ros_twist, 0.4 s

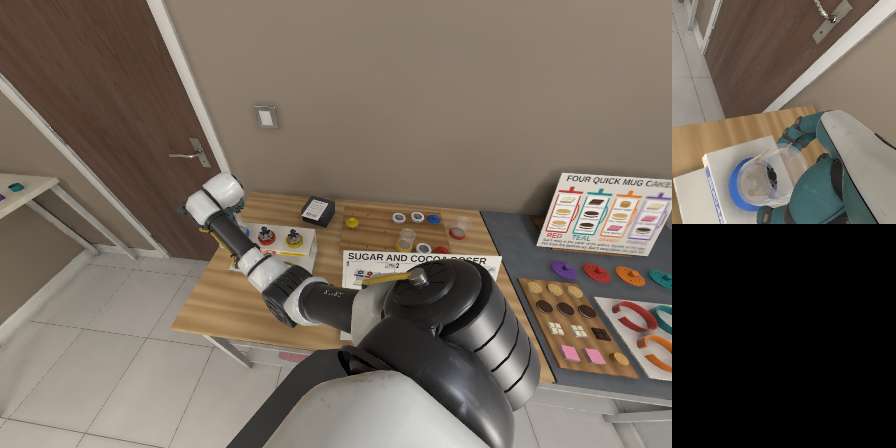R 643 -229 215, -1 -1 -100, 96 -27 -1, 64, tips 15 7 124, 24 86 125, 6 86 125, -10 40 64, -22 39 58. Base. Head -49 47. Camera 45 -63 757, 45 -51 -73, -75 -66 0

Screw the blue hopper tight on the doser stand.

twist: {linear: {x: 0.000, y: -0.001, z: 0.001}, angular: {x: 0.00, y: -0.03, z: 1.91}}
gripper: {position: 0.053}
thumb: {thumb_x: -0.001, thumb_y: 0.013, thumb_z: 0.000}
index: {index_x: -0.002, index_y: -0.013, index_z: 0.000}
middle: {middle_x: 0.000, middle_y: -0.013, middle_z: 0.000}
ring: {ring_x: 0.000, ring_y: 0.000, ring_z: 0.006}
little: {little_x: 0.001, little_y: 0.000, little_z: 0.003}
cmd_vel: {linear: {x: 0.000, y: 0.000}, angular: {z: 0.000}}
head: {pan: 0.00, tilt: 0.00}
